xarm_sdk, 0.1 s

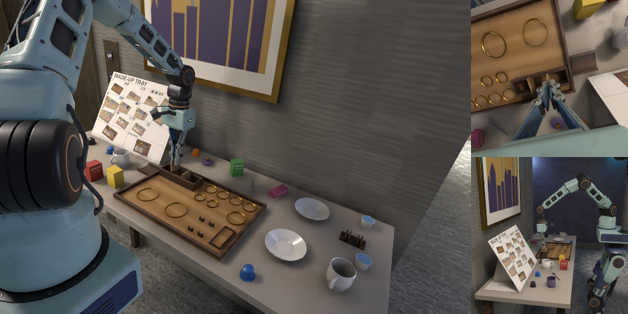R 509 217 81, -7 0 -100, -2 100 0, 3. Base. Camera -70 -339 521, 77 43 -46, 53 -84 10
arm.set_servo_cartesian([509.3, 216.9, 80.8, -179.9, -3.8, -179.0])
arm.set_gripper_position(17)
base.move(0.0, 0.0, 0.0)

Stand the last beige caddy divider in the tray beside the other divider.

arm.set_servo_cartesian([510.6, 216.7, 79.5, -179.9, -3.5, -179.0])
arm.set_gripper_position(0)
